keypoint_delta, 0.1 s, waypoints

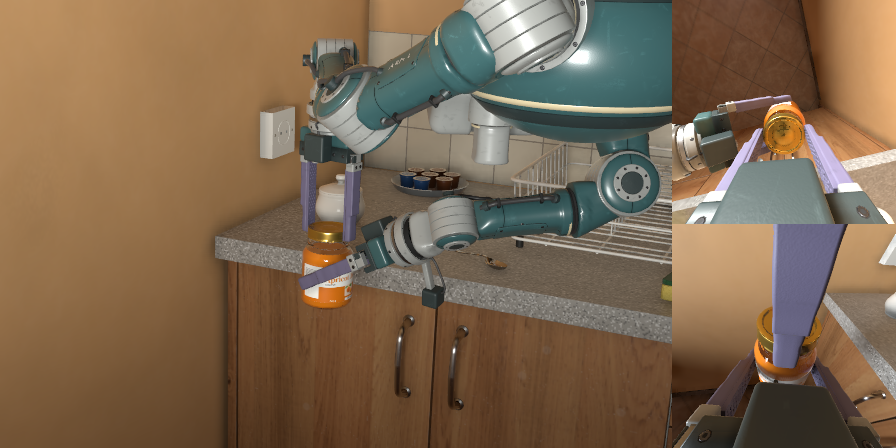R -1 476 1395, -70 50 52, 60 0 80, 70. L 2 406 1391, -1 100 0, -80 0 60, 59. Camera 526, 1 28 96, 100 -3 0

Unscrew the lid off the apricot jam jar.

R498498501508501506495500490 L500494500506501491493500508
